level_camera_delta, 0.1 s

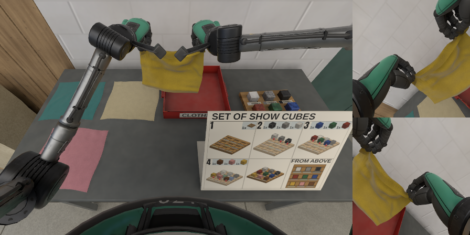R 74 317 511, 1 87 50, -26 -48 84, 0, tips 15 49 121, 22 54 125, 4 54 125, -12 50 122, -28 52 109. L -102 312 511, -1 87 50, -24 48 -84, 0, tips 15 -44 121, 21 -56 125, 5 -53 124, -12 -51 122, -27 -53 109. Base. Head 0 54. Camera 623, 0 82 58, 100 0 0

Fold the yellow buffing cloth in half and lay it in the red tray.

R500500500t503516492i498487494m500493497r500500500l500501500 L500500500t502482491i499514494m500506498r500499500l499499500 B500455501 E499500
